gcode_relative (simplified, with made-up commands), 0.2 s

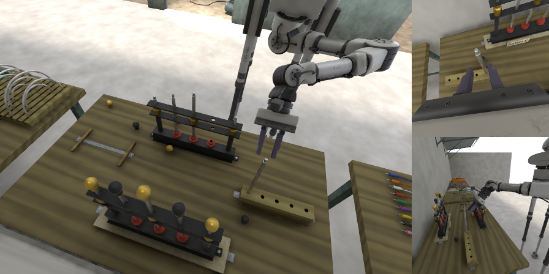R 831 17 1072, 70 2 -71, 2 -100 -1, 33. Base. Camera 1213 -74 1556, -61 -15 -78, -31 95 5

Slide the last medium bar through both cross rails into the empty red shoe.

G91 G1 X2.6 Y-0.2 Z-1.5
